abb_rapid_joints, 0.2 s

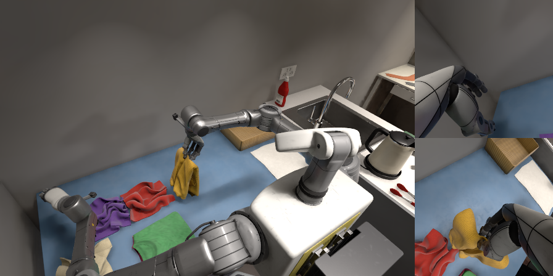R joints 79 25 -65 99 81 -102 164, 601 72 256, -12 52 -84, 18 -82 -54, 0, tips 18 48 131, 24 63 136, 6 61 134, -11 56 131. L joints 21 63 -35 79 -2 -38 84, 717 631 144, 41 23 -88, -78 -41 -47, 59, tips 12 -13 134, 25 -89 136, 7 -88 135, -11 -90 131. Torso joints 796. Base. Camera -120 446 1081, 63 -42 -66, -52 -85 5
T_ROB_R: MoveAbsJ [78.8,24.8,-64.9,98.5,81.3,-101.7,164.0], vmax, fine, tool0;
T_ROB_R: g_MoveTo 0.0;
T_ROB_R: Set_thumb [18.4,47.8,131.1];
T_ROB_R: Set_index [24.3,63.4,135.8];
T_ROB_R: Set_middle [5.7,61.2,134.4];
T_ROB_R: Set_ring [-11.0,56.5,131.3];
T_ROB_L: MoveAbsJ [20.9,63.1,-35.0,79.1,-2.3,-37.6,83.9], vmax, fine, tool0;
T_ROB_L: g_MoveTo 59.5;
T_ROB_L: Set_thumb [12.4,-12.9,133.8];
T_ROB_L: Set_index [24.9,-88.9,135.6];
T_ROB_L: Set_middle [7.0,-88.3,135.4];
T_ROB_L: Set_ring [-11.5,-89.5,131.3];
Set_torso [795.8];
Set_base [0.0,0.0,0.0];

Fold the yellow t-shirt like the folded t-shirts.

T_ROB_R: MoveAbsJ [82.0,25.4,-66.2,98.2,84.2,-99.7,157.5], vmax, fine, tool0;
T_ROB_R: Set_thumb [20.5,70.3,119.7];
T_ROB_R: Set_index [21.7,43.6,127.4];
T_ROB_R: Set_middle [6.1,53.7,130.4];
T_ROB_R: Set_ring [-11.0,56.6,131.2];
T_ROB_L: MoveAbsJ [20.9,63.2,-35.0,79.2,-2.2,-37.6,83.8], vmax, fine, tool0;
T_ROB_L: g_MoveTo 59.7;
T_ROB_L: Set_thumb [12.8,-13.1,133.8];
T_ROB_L: Set_index [24.9,-89.0,135.6];
T_ROB_L: Set_middle [6.9,-88.5,135.5];
T_ROB_L: Set_ring [-11.4,-89.7,131.3];
Set_torso [794.9];
Set_base [0.1,0.0,0.0];
